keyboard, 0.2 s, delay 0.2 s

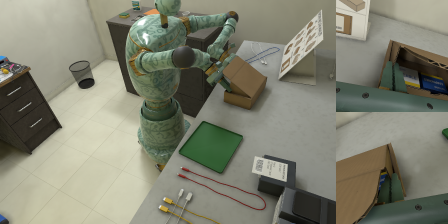R 242 728 962, 64 62 -45, -63 7 -78, 2. L 357 729 1123, 74 38 -55, -57 -7 -82, 2. Base. Camera 814, -7 66 75, 99 11 0

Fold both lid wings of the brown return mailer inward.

R> d5 r21 s5 i5 q1 j10 x2 L> d7 r20 s3 i8 e1 j7 x2
